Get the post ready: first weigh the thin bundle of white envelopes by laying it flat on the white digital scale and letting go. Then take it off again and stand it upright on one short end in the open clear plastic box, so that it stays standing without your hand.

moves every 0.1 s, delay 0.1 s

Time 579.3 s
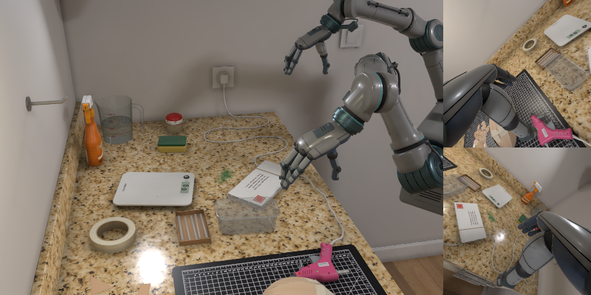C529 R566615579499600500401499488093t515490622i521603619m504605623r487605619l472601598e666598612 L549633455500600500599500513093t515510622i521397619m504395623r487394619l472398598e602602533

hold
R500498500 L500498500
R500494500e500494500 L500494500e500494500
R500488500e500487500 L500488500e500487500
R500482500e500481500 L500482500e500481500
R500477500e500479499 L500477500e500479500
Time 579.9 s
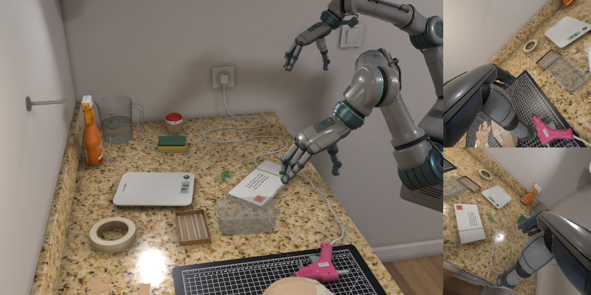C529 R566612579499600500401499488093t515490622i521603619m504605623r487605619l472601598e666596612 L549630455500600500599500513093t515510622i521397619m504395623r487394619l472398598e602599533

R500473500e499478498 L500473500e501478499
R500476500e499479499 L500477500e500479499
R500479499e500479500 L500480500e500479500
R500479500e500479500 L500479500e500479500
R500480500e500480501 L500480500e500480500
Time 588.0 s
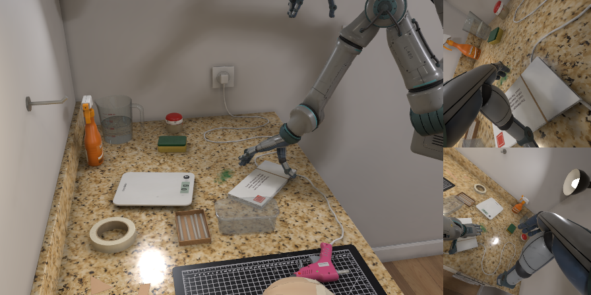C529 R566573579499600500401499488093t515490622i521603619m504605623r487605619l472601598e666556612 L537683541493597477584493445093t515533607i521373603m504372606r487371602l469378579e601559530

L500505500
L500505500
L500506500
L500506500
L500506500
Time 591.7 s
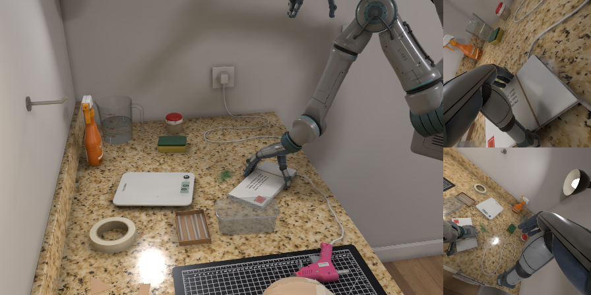C529 R566573579499600500401499488093t515490622i521603619m504605623r487605619l472601598e666556612 L536688541488597481584500445093t515520618i521392616m504390620r487393618l472398598e597563534

Lt500487503i500510504m500504502r500501500
Lt500487503i500511504m500505501r500503501
Lt499488503i500514505r500505502
Lt499487503m500507502r500504501
L499500501t499485503i500515505r501504502
L494495503t499483503m500506501
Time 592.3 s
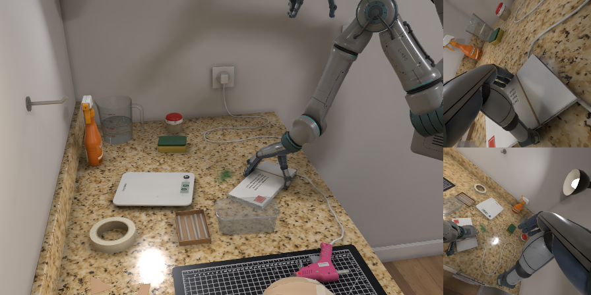C529 R566573579499600500401499488093t515490622i521603619m504605623r487605619l472601598e666556612 L536688541488597481584500445093t516517619i521390616m504392621r487392618l472400599e597563534

L488490506
L478486507500499500500t498481503i499516505m500507501r500507502
L470483506500498500500
L462483503500498500500
L455484501500497500500t497481503r501505502
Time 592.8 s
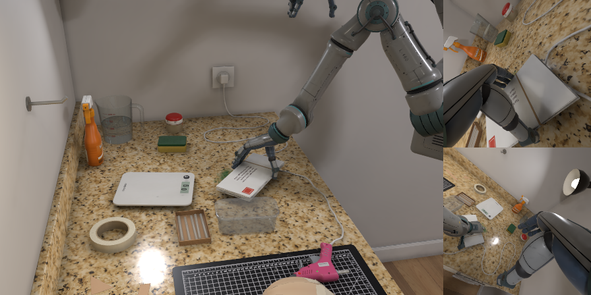C529 R566573579499600500401499488093t515490622i521603619m504605623r487605619l472601598e666556612 L525681544488597481585500447093t516516619i521390616m504392621r487393618l472400599e596562530

L452487498500496500500
L452490495500496501500
L452493492500495501500t497482503i500517505r501507502
L452496489499494501500
L453498488499493501500
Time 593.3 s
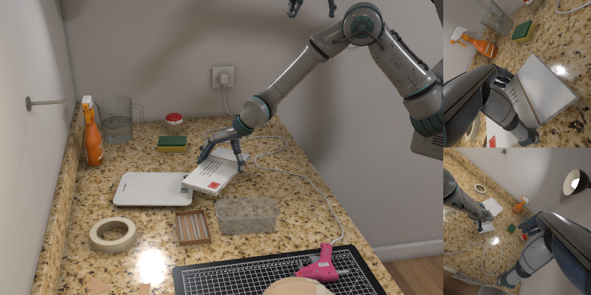C529 R566573579499600500401499488093t515490622i521603619m504605623r487605619l472601598e666556612 L499676541490597480589499454093t516516619i521390616m504392621r488393619l472400599e586568523

L453500487500493501500t496481503i500516505r500505502
L453500487500494501500
L452501487500493501500
L452503488500493501500t497482503r501507502
L454506490500494501500
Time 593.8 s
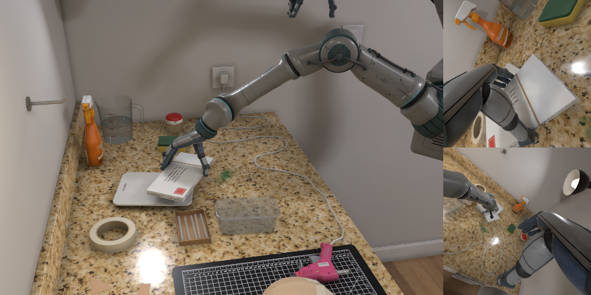C529 R566573579499600500401499488093t515490622i521603619m504605623r487605619l472601598e666556612 L473676533493597478594499466093t515516619i521390616m504392621r488392618l472400599e572583520

L460508493500495501500
L468510495500496501500
L477509498t498482503m500508502r500505502
L485506499500499501500
L492502500
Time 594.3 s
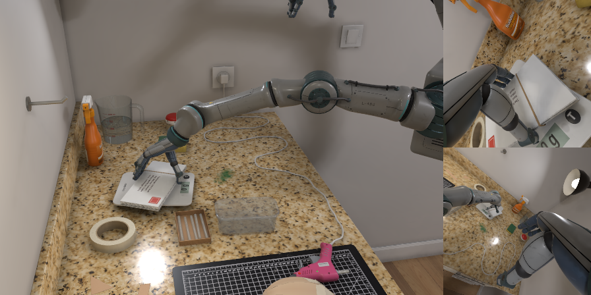C529 R566573579499600500401499488093t515490622i521603619m504605623r487605619l472601598e666556612 L455681529495597477596499474093t515516619i521390616m504392621r488392618l472400599e563609518

Lm500508501r500507502
L500499500500500501500
L500499500
hold
Lt498483503r501505502
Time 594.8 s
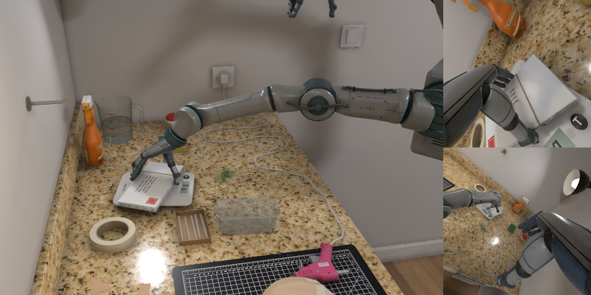C529 R566573579499600500401499488093t515490622i521603619m504605623r487605619l472601598e666556612 L454681529494597477597500474093t515516619i521391616m504392621r487393618l472400599e562614518

hold
L500502501
L500504501r500507502
L500506500
L500506500
L500506500
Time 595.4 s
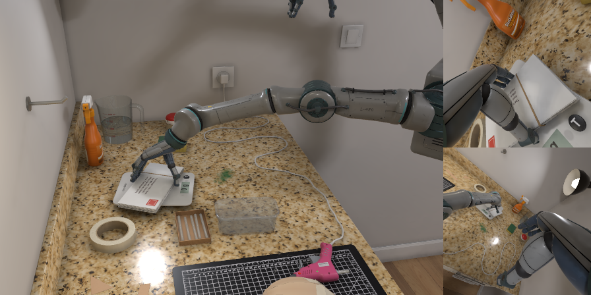C529 R566573579499600500401499488093t515490622i521603619m504605623r487605619l472601598e666556612 L454683529494597477597500474093t515516619i521391616m504392621r488393618l472400599e562616518

L500505500r500505502
L500499500
hold
Lt499483503r501507502
hold
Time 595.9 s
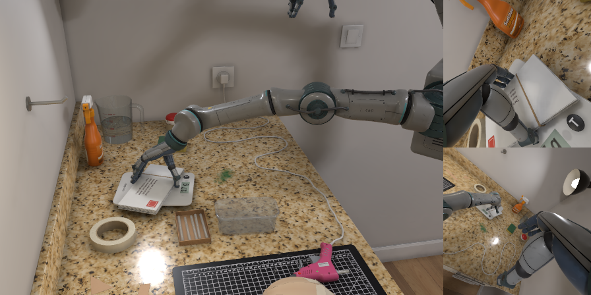C529 R566573579499600500401499488093t515490622i521603619m504605623r487605619l472601598e666556612 L454684529494597477597499474093t515516619i521391616m504392621r487392618l472400599e562617518

hold
hold
L500500500t502489502i500510503m500505501r500504501
Lt499498501i500502501m500501500r500501500
Lt499502499i500499499m500498499r500498499l500499499
